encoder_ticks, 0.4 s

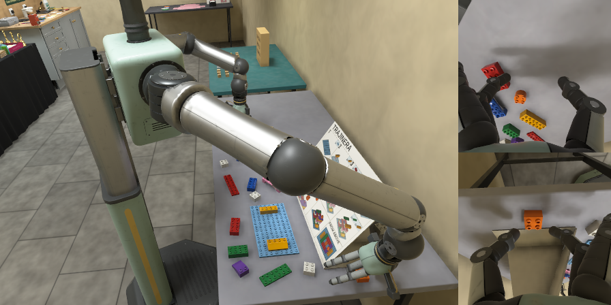R joints 82 73 -118 66 -50 31 -73, 452 -576 797, 10 33 -94, -95 30 1, 46, tips 0 -33 145, 23 101 130, 0 31 146, -23 101 130. L joints 77 49 -99 103 -74 -13 -13, 475 259 820, 0 1 -100, 92 39 1, 76, tips 0 48 145, 23 -102 129, 0 -46 146, -23 -101 131. Torso joints 761. Base. Camera -56 -893 1558, 31 77 -57, 91 -41 -6
2980,2882,700,2799,1480,2404,1213,46,0,-33,145,23,101,130,0,31,146,-23,101,130,2927,2601,919,3224,1209,1901,1899,76,0,48,145,23,-102,129,0,-46,146,-23,-101,131,761,0,0,2048

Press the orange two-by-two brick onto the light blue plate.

2933,2855,702,2764,1524,2420,1228,29,0,-23,145,23,103,129,0,21,146,-23,103,129,2927,2601,918,3224,1210,1901,1899,76,0,48,145,23,-102,130,0,-47,146,-23,-104,128,761,0,0,2048
